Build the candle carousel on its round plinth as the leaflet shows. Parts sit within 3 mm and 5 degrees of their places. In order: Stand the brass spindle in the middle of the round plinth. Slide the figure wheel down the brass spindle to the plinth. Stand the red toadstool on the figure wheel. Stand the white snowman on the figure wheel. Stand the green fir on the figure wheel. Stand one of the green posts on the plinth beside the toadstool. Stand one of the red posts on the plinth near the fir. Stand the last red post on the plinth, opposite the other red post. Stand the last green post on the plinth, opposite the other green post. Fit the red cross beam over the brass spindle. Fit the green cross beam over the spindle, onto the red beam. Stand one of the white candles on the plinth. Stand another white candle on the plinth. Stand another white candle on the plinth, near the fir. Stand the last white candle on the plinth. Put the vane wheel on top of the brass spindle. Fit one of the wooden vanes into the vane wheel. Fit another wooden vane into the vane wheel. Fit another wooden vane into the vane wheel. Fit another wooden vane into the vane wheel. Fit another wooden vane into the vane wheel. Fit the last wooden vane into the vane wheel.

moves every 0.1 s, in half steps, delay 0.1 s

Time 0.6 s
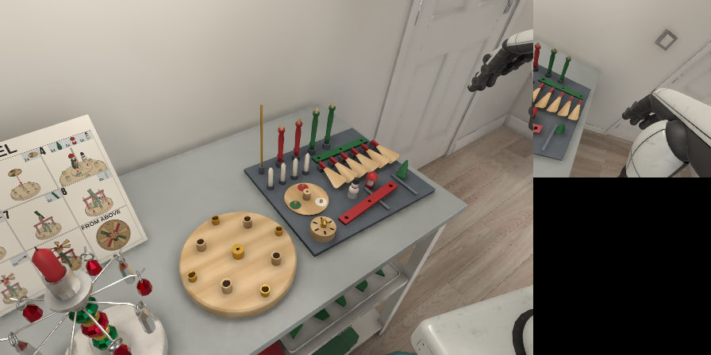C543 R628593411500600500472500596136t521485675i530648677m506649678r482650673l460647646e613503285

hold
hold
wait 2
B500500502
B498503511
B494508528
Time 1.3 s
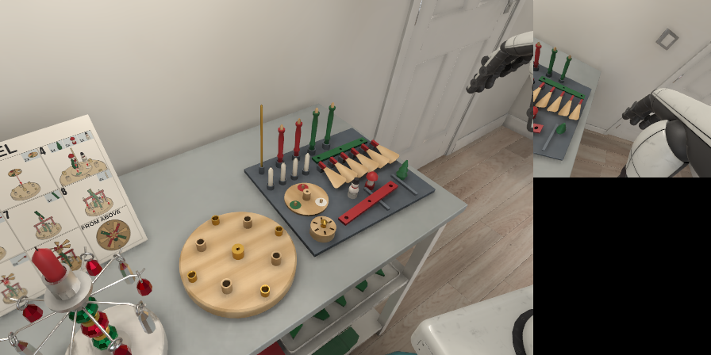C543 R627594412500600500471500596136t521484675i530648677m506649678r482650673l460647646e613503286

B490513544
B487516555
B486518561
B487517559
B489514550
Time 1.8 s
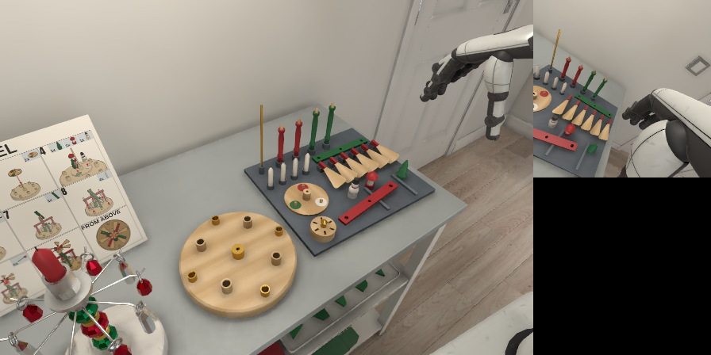C543 R593594400500600500452500588136t521484675i530648677m506649678r482650673l460647646e606503275

B492510537
B496505521
hold
hold
hold
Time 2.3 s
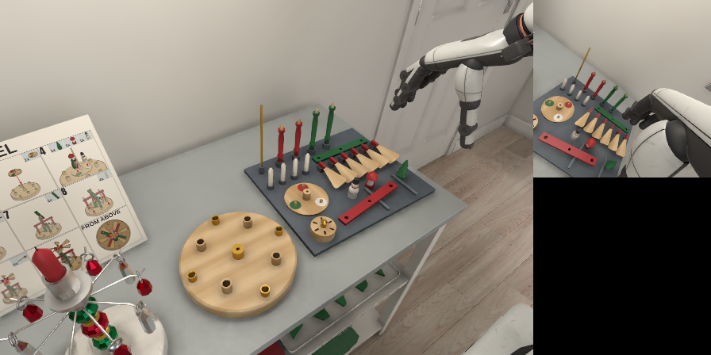C543 R583594396500600500445500584136t521484675i530648677m506649678r482650673l460647646e604503271

hold
hold
R500504500
R500514500e500516500
R501528498e501532498
R501540498e500540500
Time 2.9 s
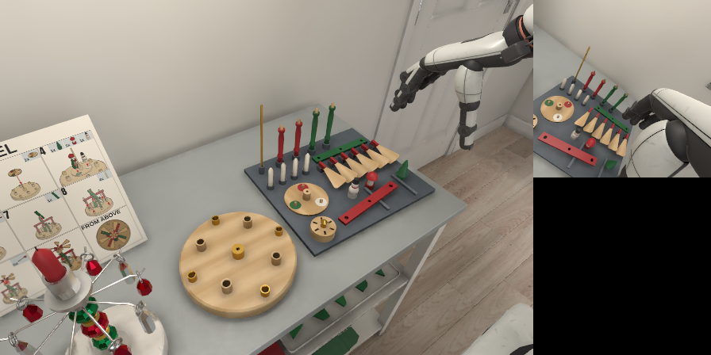C543 R583597396500600500445500584136t521484675i530648677m506649678r482650673l460647646e604506271

R500550500e500540503
R500550500e500540503
R500544500e500540500
R501538498e500540497
R501536498e500540497
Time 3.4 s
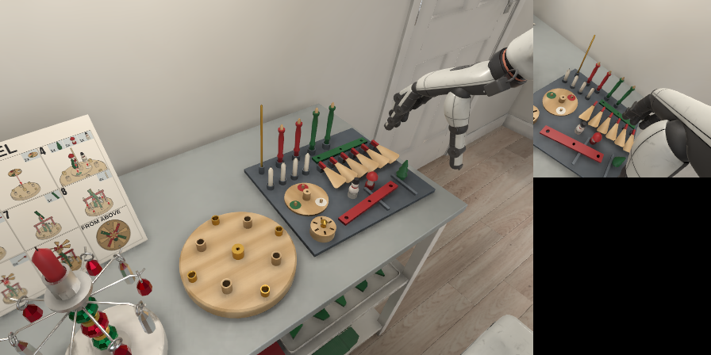C543 R583610396500600500445500584136t521484675i530648677m506649678r482650673l460647646e604517271

R501538498e500540500
R500538500e500540500
R500538500e500540500
R500538500e500540500
R500532500e500540497
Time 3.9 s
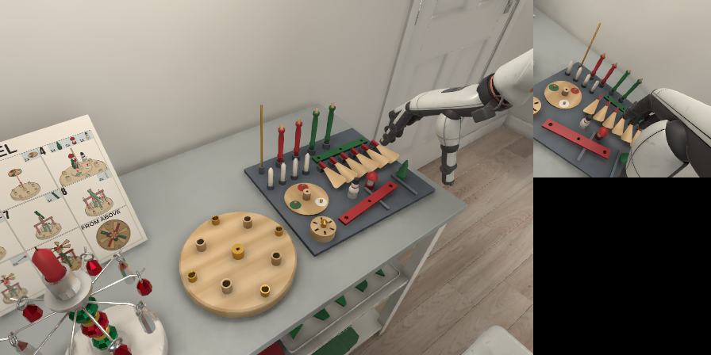C543 R583621396500600500445500584136t521484675i530648677m506649678r482650673l460647646e604529271

R501520498e499534494
hold
R500498500
hold
hold
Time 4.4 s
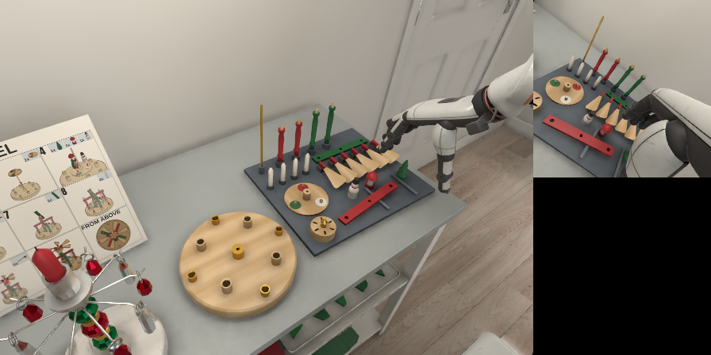C543 R583624396500600500445500584136t521484675i530648677m506649678r482650673l460647646e604533271

hold
hold
Ri498500500m500482499r500493501l500499500
Ri495500500m500444486r500461498l502479508
Ri493500499m502420452r502416467l507436502
Ri494500499m503435432r503418431l510412468
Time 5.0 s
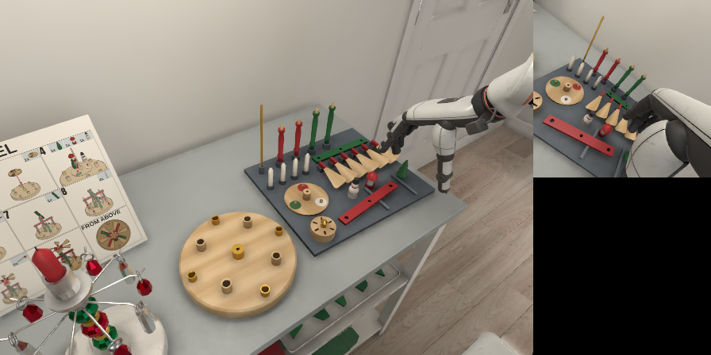C543 R583624396500600500445500584114t521485675i525648677m506592662r483605669l463621654e604533271

Rm503469444r503452426l507433435
Rr502489459l503473440
Rl500500468
Rr500500497l501501494
Rr500501495l501500497
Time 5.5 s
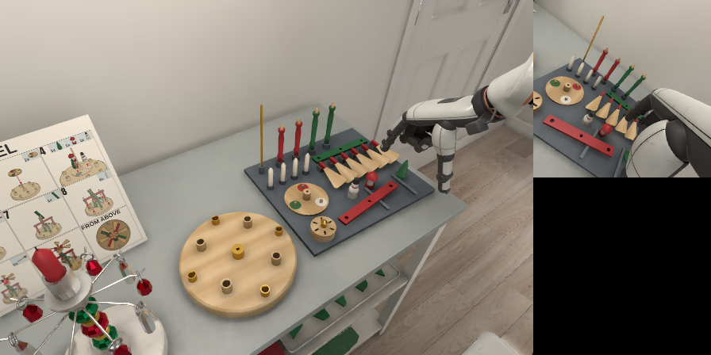C543 R583624396500600500446500584099t521484675i522648676m509562606r486556599l469555587e604533271

R500496500t500504501i500489502l501500498
R500488500t500509501i500483502
R497480500t500511501i500482501
R494470501t500513500i500487500
R487464503t500512500i500487500
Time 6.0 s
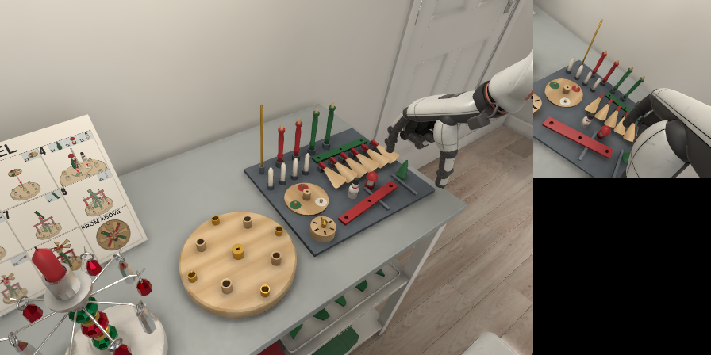C543 R582620396500600500445500584077t522496677i522628678m509561606r486557594l470555585e604533270

R479458506t499513500i499486500
R471458510t500513500i500487497
R467460512t500512500i500487489
R462464515502500501500t500511500i501487481
R457468514t500510497i502489483
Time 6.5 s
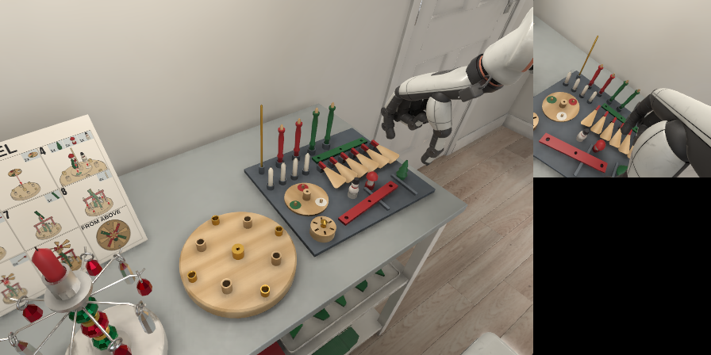C543 R574609399500600501446500584046t521515676i522605667m509561606r486557594l470555585e605533271

R454470514t500510490i502490490
R454474514t501511482i502490497
R453476516i501490499
R452478517t501508487i500494499
R452480517503500503500t502510494i501495500
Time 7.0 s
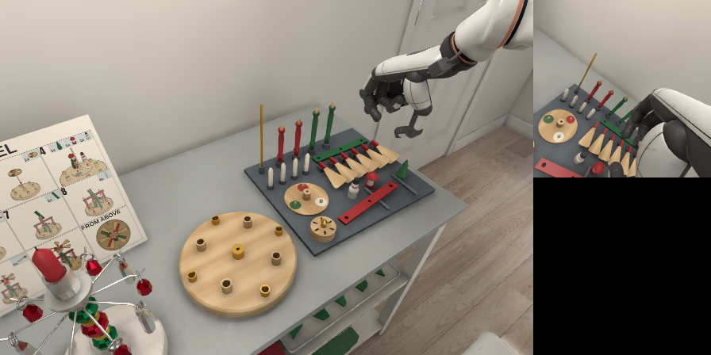C543 R562602403500600501446499584025t522530659i525591657m509561606r486557594l470555585e605532275

R450482516t502510497i501495500
R449484515t501508499
R449486517t501506500i500498500
R452488517t500498500i500499500
R450488516t500503498i500494497m500501497r500500497l500500498
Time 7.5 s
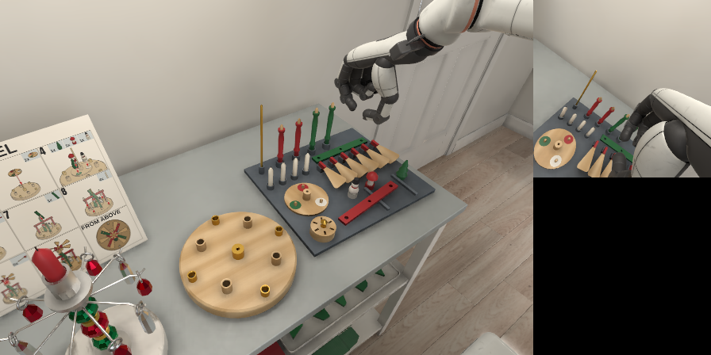C543 R547598408500600502446498584010t525542655i525586657m509561606r486557594l470555585e603532284

R448488516t500501500i499500500m500501500r500500499l500500499
R450490516503500503500t500506500i500501500
R450492516t500504500i500499500m500500501
R449492517t500501500i500501500m500500501r500500501l500500501
R449494517t500501500i500499500
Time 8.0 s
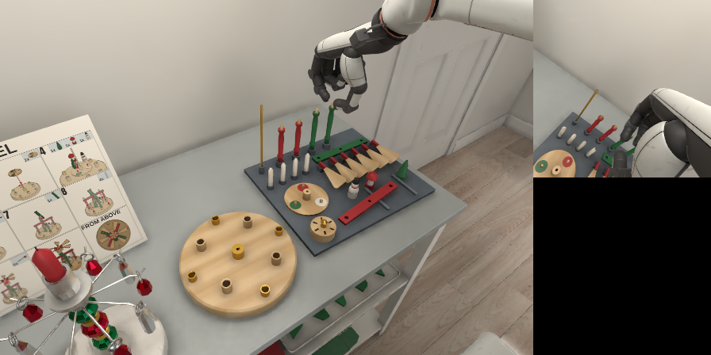C543 R532596413499600502446498584005t524546654i525585656m509562605r486557593l470555584e599533293

R450496516i500502501
R449496515503498503500
R449498517t500501500
R450498516
R450500516
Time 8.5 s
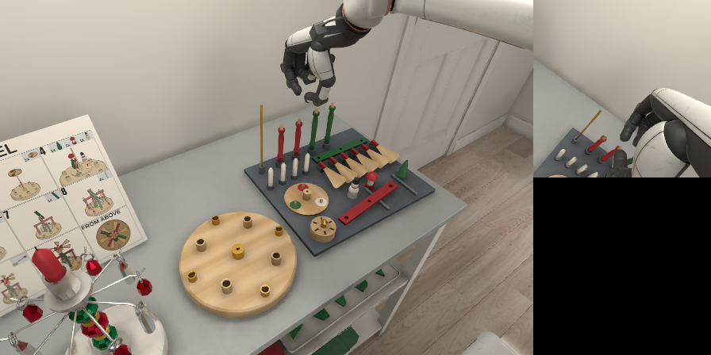C543 R518595418499600503445497583006t524547654i526586657m509562606r486557594l470555585e592536301

R450502516
R450504516503500503500
R450506516
R453510516
R457514514
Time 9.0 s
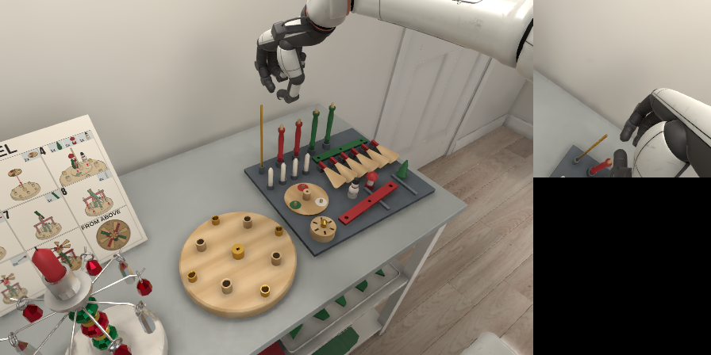C543 R503597423498600504445496583006t524547654i526586657m509562606r486557594l470555585e585540310

R467516512
R475518508
R486518504
R494512501
R501506498
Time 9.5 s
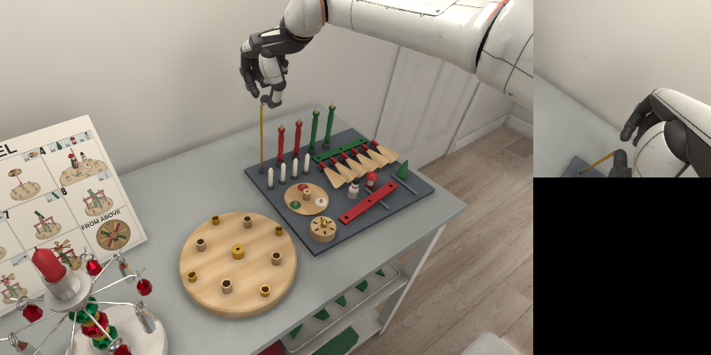C543 R497602425498600504445496583006t524547654i526586657m509562606r486557594l470555585e581542313

hold
hold
hold
R501498498502500501500
R501504498
R503524500
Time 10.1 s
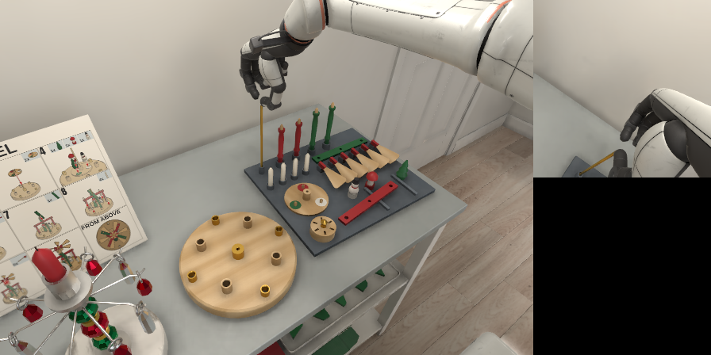C543 R497603425497600505445495583006t524547654i526586657m509562606r486557594l470555585e581542313

R503546500
R504564498
R504568498500502503500
R504566498
R504558498500500500500
